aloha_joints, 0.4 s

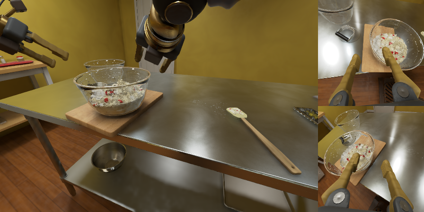R joints 92 -5 81 89 35 53 -74, 497 235 221, 62 57 -53, 40 -82 -41, 58. L joints 172 45 -47 112 75 -26 -111, 416 545 219, 76 -11 -65, 17 -92 35, 58. Torso joints 513. Camera 172 42 284, 78 41 -47, 46 -89 -1
[3.002, 0.777, -0.812, 1.959, 1.302, -0.449, -1.945, 0.58, 1.606, -0.092, 1.405, 1.560, 0.604, 0.920, -1.299, 0.58, 0.513]

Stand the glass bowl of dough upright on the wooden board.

[3.023, 0.771, -0.808, 1.960, 1.299, -0.450, -1.937, 0.58, 1.606, -0.092, 1.405, 1.559, 0.604, 0.920, -1.299, 0.58, 0.513]
